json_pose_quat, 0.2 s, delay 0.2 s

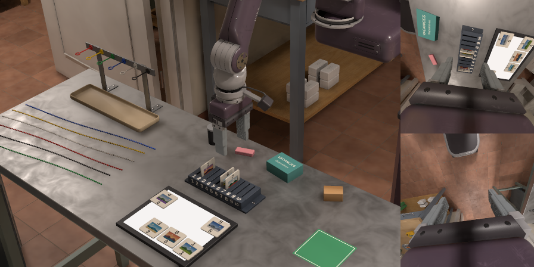R 349 12 285, 0 0 -100, 0 100 0, 94. L 66 605 155, 2 0 -100, 0 100 0, 66. Camera -785 1543 1043, 59 -58 -56, -73 -68 -7
{"right": {"position": [0.349, 0.012, 0.285], "rotation": [0.000, 0.000, -1.000, 0.001], "gripper": 0.094}, "left": {"position": [0.066, 0.605, 0.155], "rotation": [0.012, 0.000, 1.000, -0.001], "gripper": 0.066}}

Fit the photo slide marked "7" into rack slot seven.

{"done": true}
